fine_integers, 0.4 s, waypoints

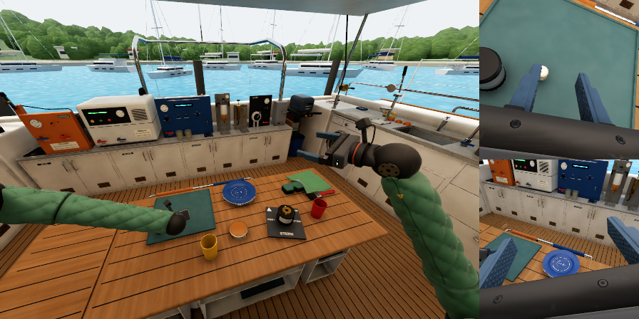R 630 -237 569, 76 63 -16, 65 -72 26, 110. L 710 325 113, 73 29 -62, 41 -91 5, 42. Camera 151 1 811, 84 0 -54, 0 -100 0
62960,-23745,56852,-19550,-10110,-18325,11000,70957,32492,11343,-26390,-5931,-12986,4218

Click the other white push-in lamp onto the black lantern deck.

63044,-23686,56800,-19548,-10106,-18330,11000,70899,34678,8989,-26107,-5107,-13282,4218
